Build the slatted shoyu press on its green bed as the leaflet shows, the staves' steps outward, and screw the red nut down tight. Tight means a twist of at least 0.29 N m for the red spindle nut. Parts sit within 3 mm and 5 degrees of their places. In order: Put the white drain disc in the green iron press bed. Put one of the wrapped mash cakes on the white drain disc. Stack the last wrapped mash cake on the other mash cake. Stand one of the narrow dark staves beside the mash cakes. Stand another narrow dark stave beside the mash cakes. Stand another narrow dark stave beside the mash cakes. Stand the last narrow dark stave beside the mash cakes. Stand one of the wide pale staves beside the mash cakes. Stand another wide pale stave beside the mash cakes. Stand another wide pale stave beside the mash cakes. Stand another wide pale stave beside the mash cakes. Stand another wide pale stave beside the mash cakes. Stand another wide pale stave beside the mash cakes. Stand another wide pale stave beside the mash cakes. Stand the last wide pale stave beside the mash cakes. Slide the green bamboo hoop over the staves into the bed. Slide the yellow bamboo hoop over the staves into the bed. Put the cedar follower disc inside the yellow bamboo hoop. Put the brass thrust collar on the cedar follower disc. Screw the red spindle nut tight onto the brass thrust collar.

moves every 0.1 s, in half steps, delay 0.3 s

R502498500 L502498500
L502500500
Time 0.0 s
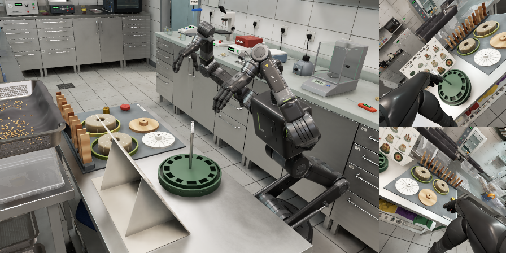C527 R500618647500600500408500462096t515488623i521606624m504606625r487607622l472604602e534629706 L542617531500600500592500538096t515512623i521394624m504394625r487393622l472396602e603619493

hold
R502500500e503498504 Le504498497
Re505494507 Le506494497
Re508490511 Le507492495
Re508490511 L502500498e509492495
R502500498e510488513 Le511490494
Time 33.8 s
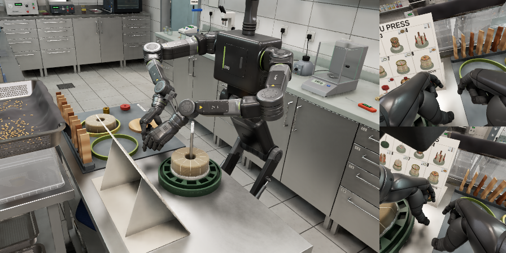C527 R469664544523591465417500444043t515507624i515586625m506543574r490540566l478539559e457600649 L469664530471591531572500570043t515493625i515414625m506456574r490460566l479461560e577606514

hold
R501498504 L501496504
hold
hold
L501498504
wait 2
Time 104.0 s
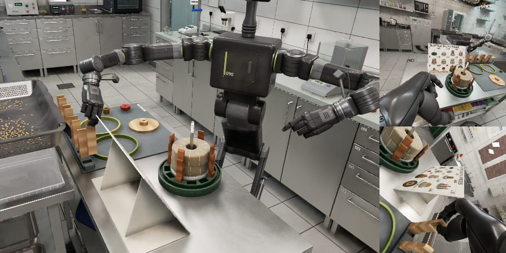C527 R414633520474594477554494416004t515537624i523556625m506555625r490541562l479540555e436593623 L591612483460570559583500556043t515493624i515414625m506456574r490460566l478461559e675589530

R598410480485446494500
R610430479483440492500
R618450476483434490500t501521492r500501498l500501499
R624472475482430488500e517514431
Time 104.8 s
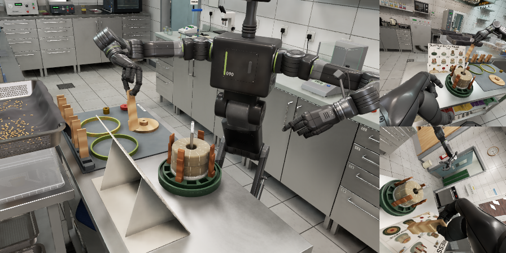C527 R455601516506587451593477472004t515537624i523556625m505555626r490542557l478540551e438589614 L591613483460571559583500556043t515493624i515414625m506456574r490460566l478461559e675589530

R530618498
R511628505
R507620505
R506588503
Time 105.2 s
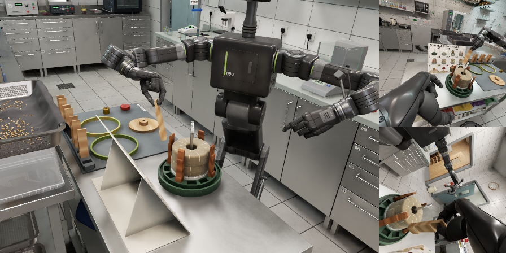C527 R476611511532582452595469510004t515537624i523556625m505555626r490543556l478541551e443596603 L591613483460570559583500556043t515493624i515414625m506456574r490460566l478461559e675589530

R506556503e505522503
R502526502e500504502
hold
R499498504
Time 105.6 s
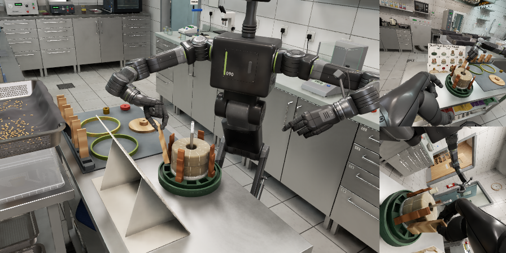C527 R478635511533582452594468510004t515537624i523556625m505555626r489543556l478542550e444608604 L591613483460571559583500556043t515493624i515414625m506456574r490460566l478461559e675589530

R499498504
hold
hold
hold
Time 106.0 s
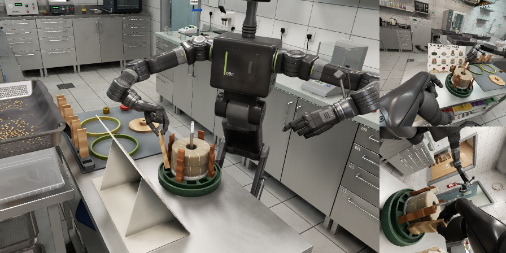C527 R478638511533582452594468510004t515537624i523556625m505555626r489543556l478542550e444608605 L591613483460570559583500556043t515493624i515414625m506456574r490460566l478461559e675590530

R499504504496492501500
R497510505494488501500
R497512505496490501500
R497508505
R495504507
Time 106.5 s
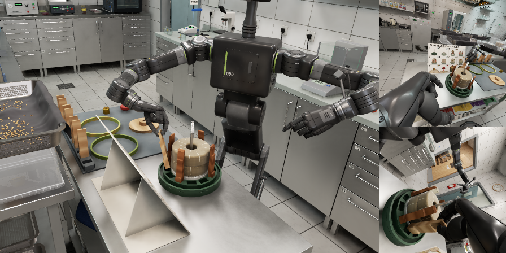C527 R478639512534581452594469514004t515537624i523556625m505555626r489543556l478542550e445609604 L591613483460570559583500556043t515493624i515414625m506456574r490460566l478461559e675589530

R493500509
R495498509501500504500t500520492
R503496504503500510500
R514496496508500515500
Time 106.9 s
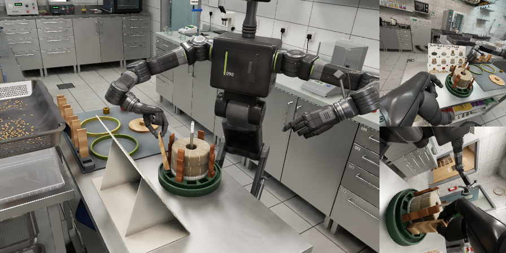C527 R477641512535581453594469517004t515537624i523556625m505555626r489543556l478542550e445610603 L591613483460570559583500556043t515493624i515414625m506456574r490460566l478461559e675590530

R525494489511500519500
R532494483513500522500
R534496483513500524500
R530500486513500522500
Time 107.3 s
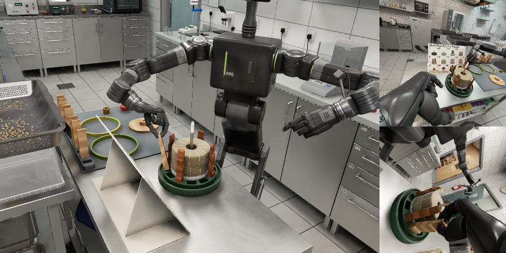C527 R478641512529585456596475516004t514537624i523556625m505555626r489543556l478542550e445608603 L591613483460570559583500556043t515493624i515414625m506456574r490460566l478461559e675589530

R525502489511500519500
R519506491508500513500
R513510494503500510500
R508512497
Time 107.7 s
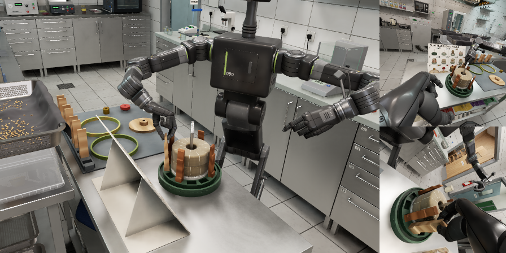C527 R484642509515592464598489514004t514537624i523556625m505555626r489543556l478542550e447603596 L591613483460570559583500556043t515493624i515414625m506456574r490460566l478461559e675589530

R502512500500500502500
R500510502
R500508502
R500504502e500496498
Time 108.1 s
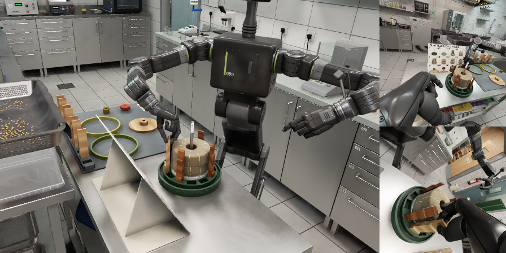C527 R487644507510593466599495514004t514537624i523556625m505555626r489543556l478542550e449602593 L591613483460570559583500556043t515493624i515414625m506456574r490460566l478461559e675589530

hold
hold
hold
R498500502t500515495i498492497m501491496
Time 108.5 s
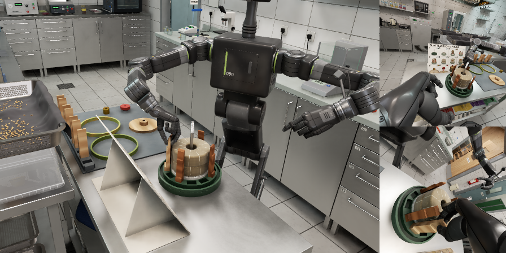C527 R487645507510594466599495514004t514537624i523556625m505555626r489543556l478542550e450603592 L591613483460570559583500556043t515493624i515414625m506456574r490460566l478461559e675590530

Rt500505498i499497499m500497498
Rt500499500i500501500m499500500
R499496504t500499500m499501500
R498484502t500499500i500502500m500502500
R496464503t500498500i500503500m500503500
R487434506500506500500t500495500i500506500m500507500r500499501l500499501
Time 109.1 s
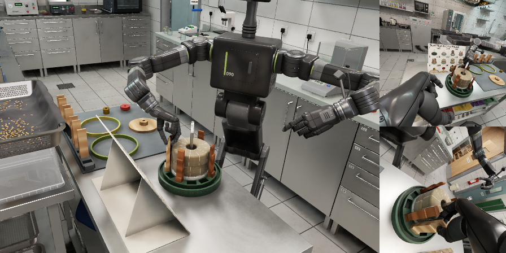C527 R487645507510594466599495514007t514535624i523557625m505556626r489543556l478542550e449602592 L591613483460570559583500556043t515493624i515414625m506456574r490460566l478461559e675590530

R469418512502512500500t501494500i501506500m500508500r500499502l501497503
R430440520504528499500m501506500r500498506l500499504e475466536
R393480529506540499500i500502500r500499504l501499503e467480557
R371504534508548499500i500501500l501500505
